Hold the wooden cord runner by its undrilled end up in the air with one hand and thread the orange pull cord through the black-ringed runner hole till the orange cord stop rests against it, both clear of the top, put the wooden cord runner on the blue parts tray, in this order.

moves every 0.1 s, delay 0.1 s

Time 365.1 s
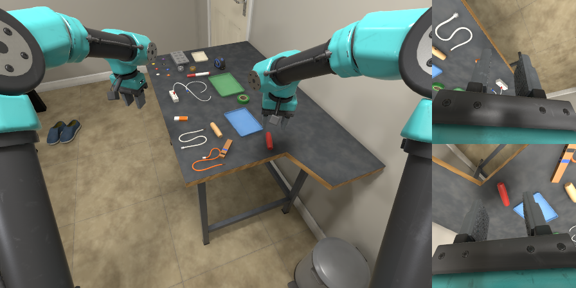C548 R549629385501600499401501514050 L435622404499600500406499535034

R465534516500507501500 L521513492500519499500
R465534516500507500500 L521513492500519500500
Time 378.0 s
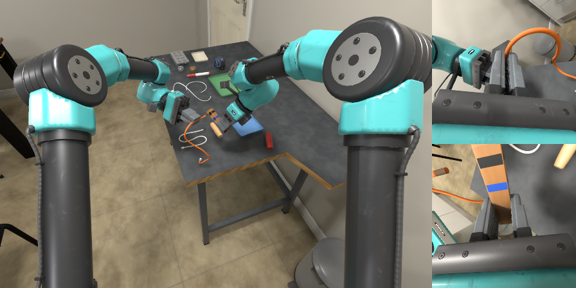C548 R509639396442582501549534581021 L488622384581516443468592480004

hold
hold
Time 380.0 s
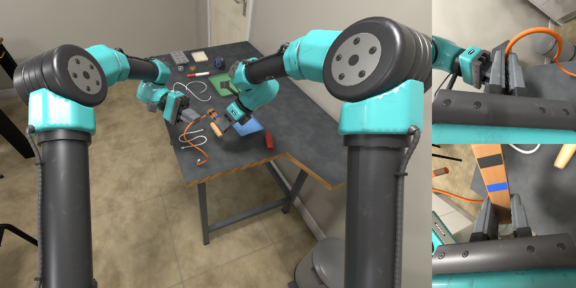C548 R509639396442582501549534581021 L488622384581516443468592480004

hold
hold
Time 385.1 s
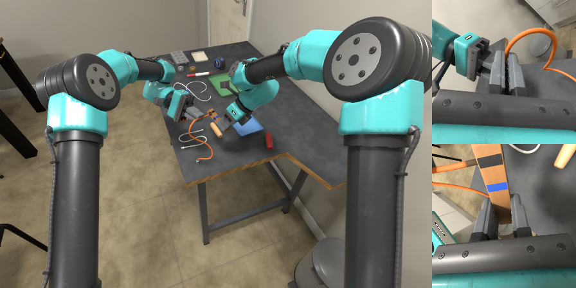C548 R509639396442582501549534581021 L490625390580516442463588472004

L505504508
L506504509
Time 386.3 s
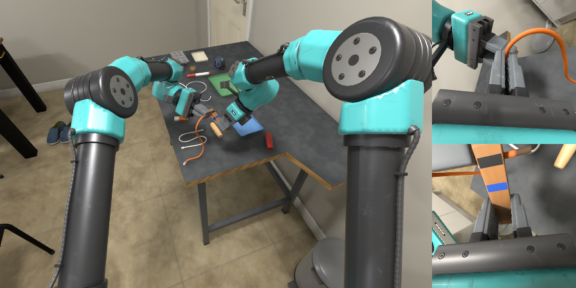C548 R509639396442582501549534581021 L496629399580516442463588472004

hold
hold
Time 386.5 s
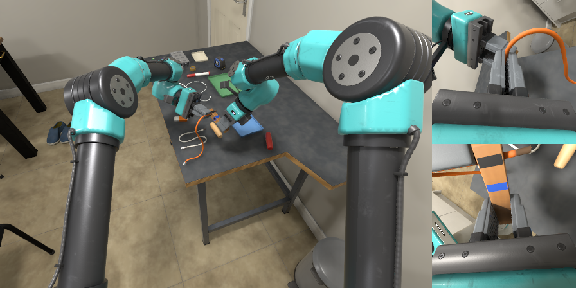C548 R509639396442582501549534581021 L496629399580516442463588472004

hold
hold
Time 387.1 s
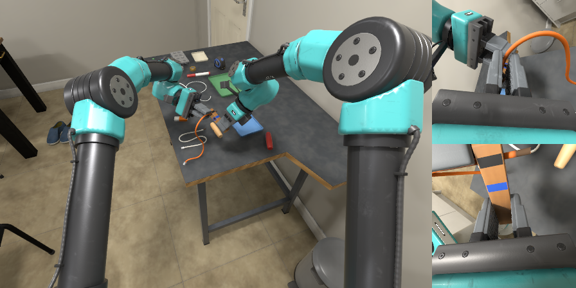C548 R509639396442582501549534581021 L496629399580516442463588472014

hold
hold
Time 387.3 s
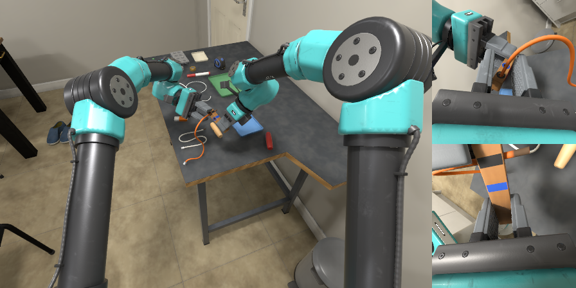C548 R509639396442582501549534581021 L496629399580516442463588472032

hold
hold
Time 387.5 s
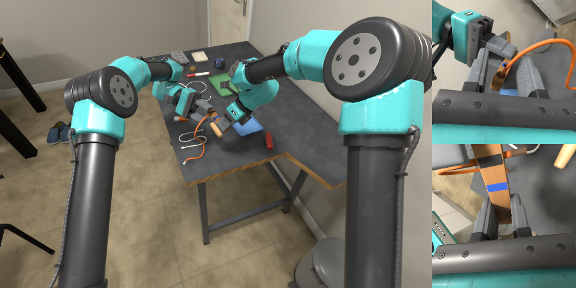C548 R509639396442582501549534581021 L496629399580516442463588472041

hold
L500500501
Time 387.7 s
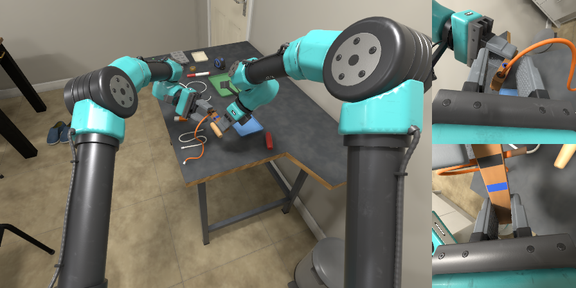C548 R509639396442582501549534581021 L496629399580516442463588472041

L503501504501500500500
L506504507501500499500
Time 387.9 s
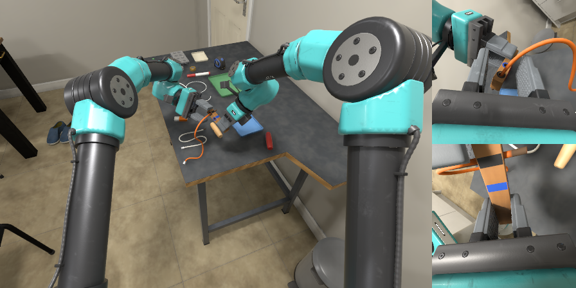C548 R509639396442582501549534581021 L496629399580516442463589472041

L510507512502500498500
L513509517504500498500
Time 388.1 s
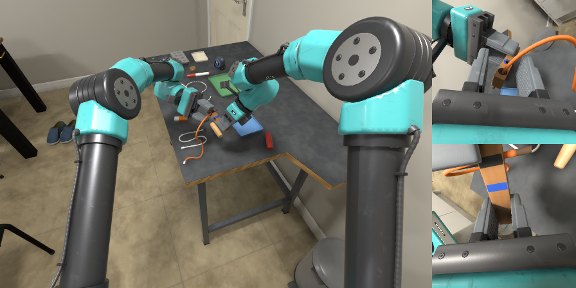C548 R509639396442582501549534581021 L497630400580516442463589473041

L515510519504500498500
L515510518504500497500
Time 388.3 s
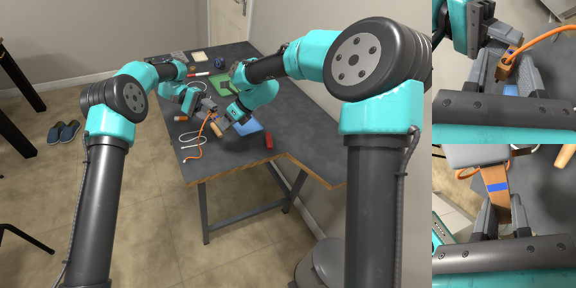C548 R509639396442582501549534581021 L501632405580516443465591476041

L512509515503500498500
L509506510502500499500
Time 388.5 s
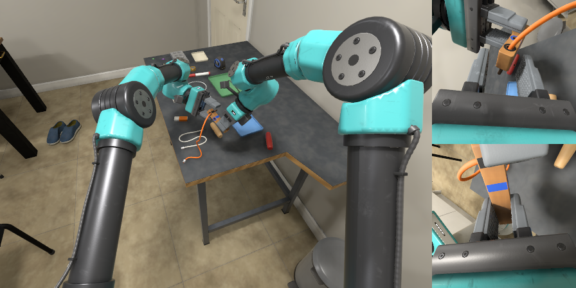C548 R509639396442582501549534581021 L504634409580516443466592479041

L504502505501499499500
hold
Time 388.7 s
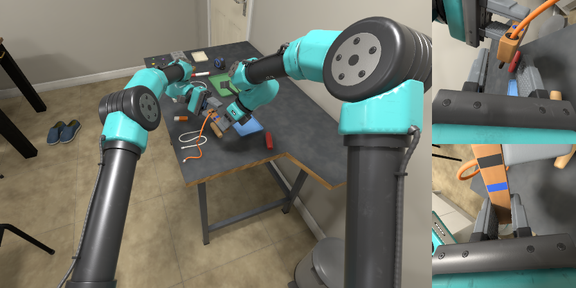C548 R509639396442582501549534581021 L505636411581517443467592480041

hold
L501500500500500500460
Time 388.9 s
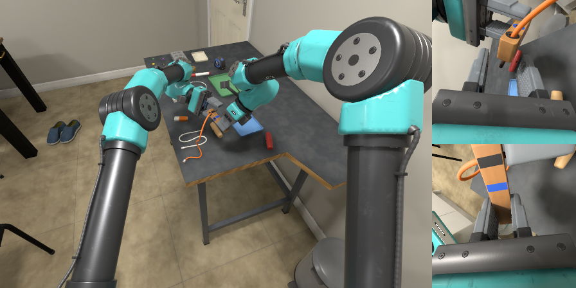C548 R509639396442582501549534581021 L505635411581516444467592480041

hold
hold
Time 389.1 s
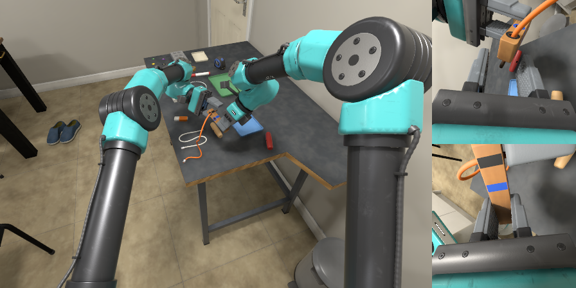C548 R509639396442582501549534581021 L505635411581516444467592480041

hold
hold
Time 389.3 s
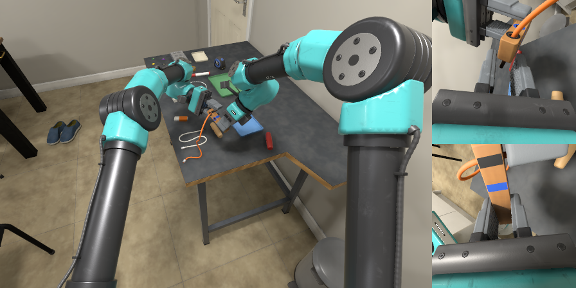C548 R509639396442582501549534581021 L505635411581516444467592480019

hold
hold
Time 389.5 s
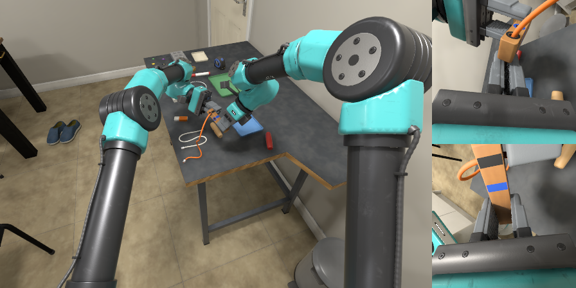C548 R509639396442582501549534581021 L505635411581516444467592480004

hold
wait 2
R503499501500498500500 L503501504501499500500
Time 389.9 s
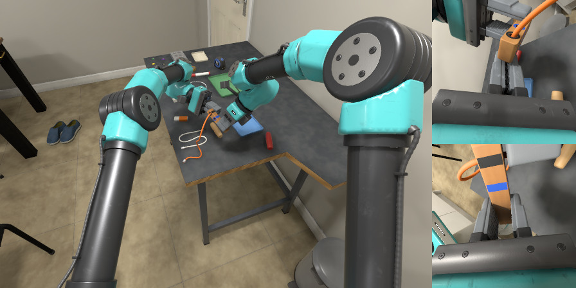C548 R509639396442582501549534581021 L505635411581516444467592480003

R506498502500496500500 L507501509503496501500
R511497503501492500500 L513502516504493502500
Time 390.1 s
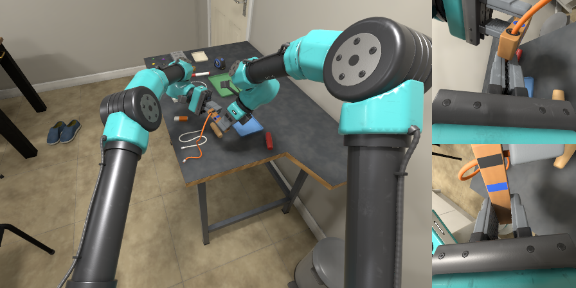C548 R510639396442582500547534581021 L506636412582517445467593481003

R515496503501489499500 L517501523506490503500
R519495504501486499500 L519502530507488504500
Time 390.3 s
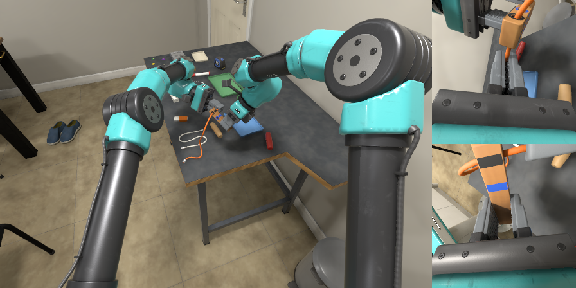C548 R512638397442582498543533584021 L508636415584520449467593482003

R520495505501484498500 L518501533507486505500
R522495506501482498500 L516500537507484505500
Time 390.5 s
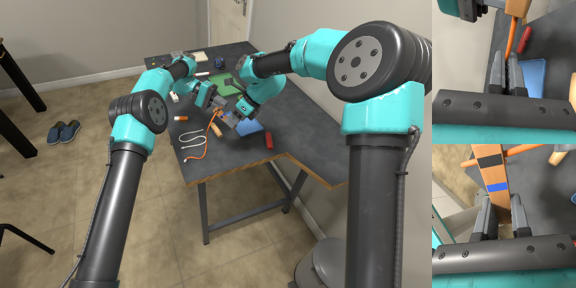C548 R517637398444582491532532589021 L513636423588526460465592484003

R521495506502482498500 L511498538508484505500
R521495507502482498500 L507498539507484506500
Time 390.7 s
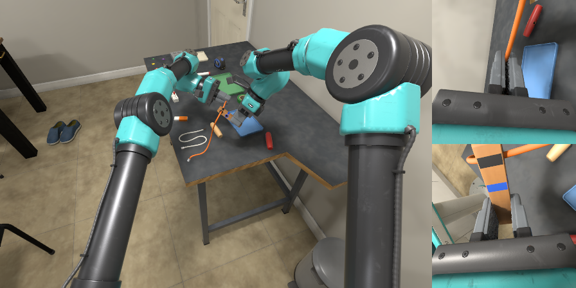C548 R522635399447583484520530593021 L516636431591531472463592485003

R520495507501482497500 L502496539506483506500
R520495507501482497500 L497496539506483506500
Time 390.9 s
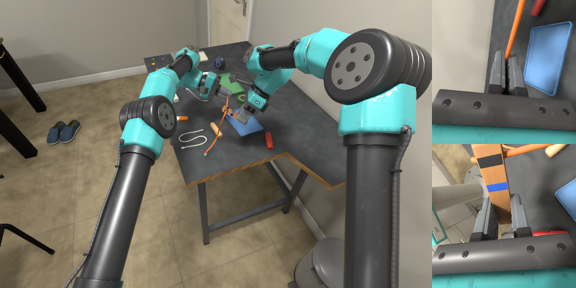C548 R527634401451584479508529595021 L518636439592537484461591485003

R519495507501482497500 L492495537506483506500
R519495507501482497500 L488494534505483506500
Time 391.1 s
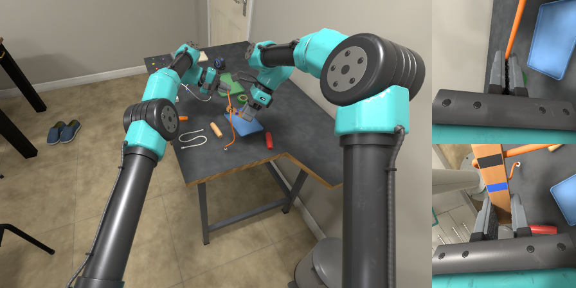C548 R531633402456586473495528596021 L517635448591541497459590484003

R518496507502483496500 L483494532504483505500
R518496507502483496500 L479494529503483505500
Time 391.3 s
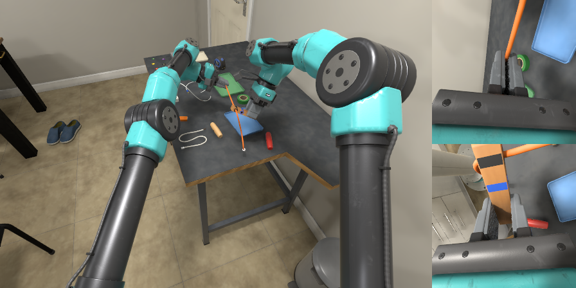C548 R535632404462587468483527595021 L514633455589545509457588482003

R516496507501482496500 L475493525503483505500
R516497507501482496500 L471493521503483506500
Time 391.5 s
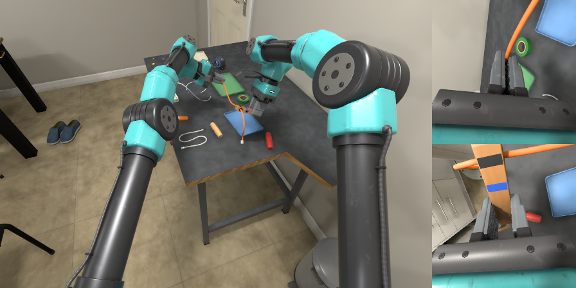C548 R539631405469588465471526592021 L509632461585548521456587478003

R515496507502483496500 L468493518502483506500
R514497507502483495500 L466493513501484505500
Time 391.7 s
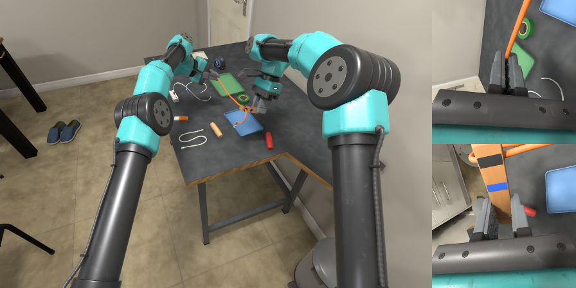C548 R543630407476590462460526588021 L502630465580551533456586475003

R514497507502483495500 L464493509500484505500
R512497506501484495500 L465494504500485504500
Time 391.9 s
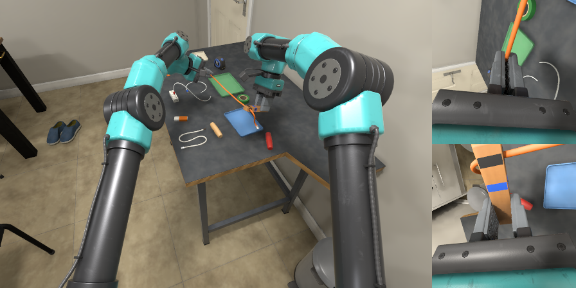C548 R545629409485591461450527582021 L494629467573553542456585470003

R511497505501485496500 L468495501500486503500
R508498505501487496500 L471496499500488503500
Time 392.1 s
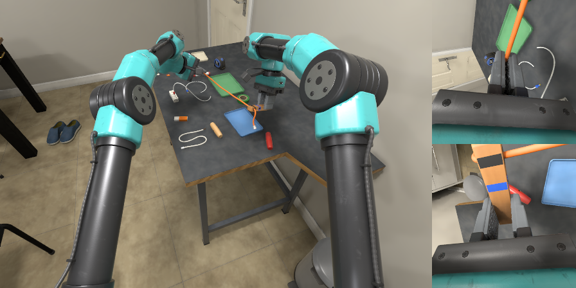C548 R548629410492591460441528576021 L487628468567555550457584465003

R507498504502490497500 L476496497500491503500
R504499502501493498500 L482498497500493502500
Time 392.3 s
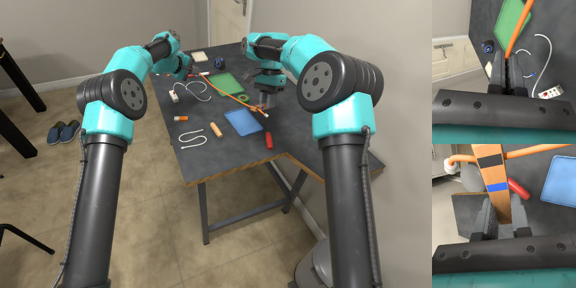C548 R550628411497592461437529572021 L483627468562556554459583462003

R503499501501495499500 L489499498499495501500
R502500501 L495500499
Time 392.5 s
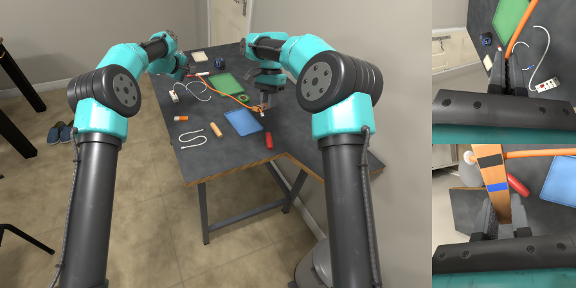C548 R551628411501592462432529568021 L478626467558557558460582460003

hold
hold
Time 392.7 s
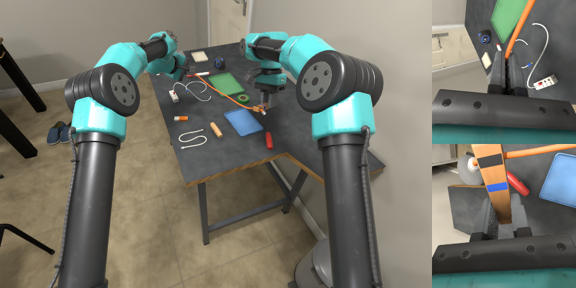C548 R551628412502593462432529567021 L477626467557558558460582459003

hold
L500500500
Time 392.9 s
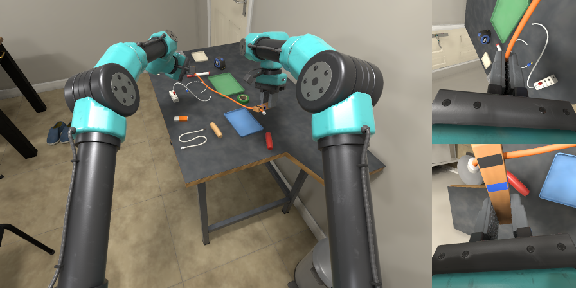C548 R551628412502593462432529567021 L477626467557558558460582459003

hold
hold
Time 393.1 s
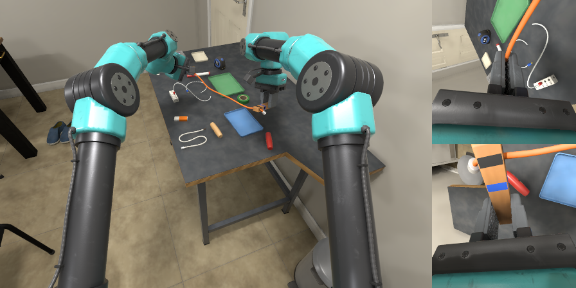C548 R551628412502593462432529567021 L477626467557558558460582459003

hold
hold
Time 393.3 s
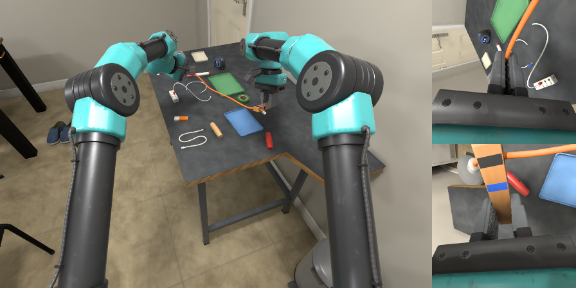C548 R551628412502593462432529567021 L477626467557558558460582459003

hold
hold
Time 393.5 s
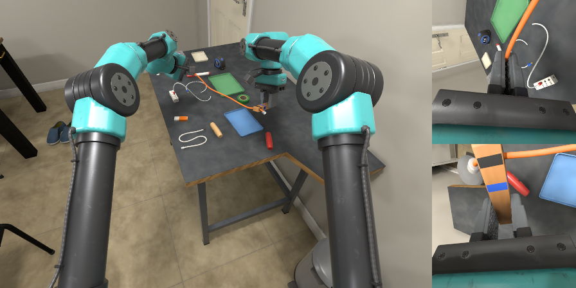C548 R551628412502593462432529567021 L477626467557558558460582459003

hold
hold
